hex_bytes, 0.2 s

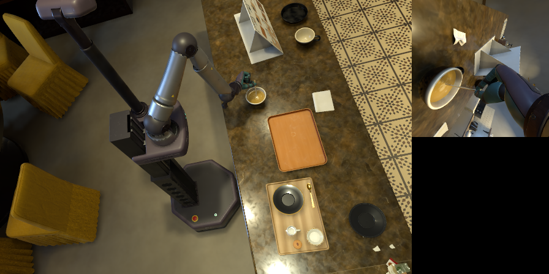R -52 1397 950, 81 56 20, -32 14 93, 0, tips 15 39 125, 17 51 126, 6 45 65, -10 42 57, -22 41 52. Base. Camera 1532, -19 89 42, 98 21 0

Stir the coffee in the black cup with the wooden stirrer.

8007FA802800800800FF7800800800800800800800800800800800800800800800800800800
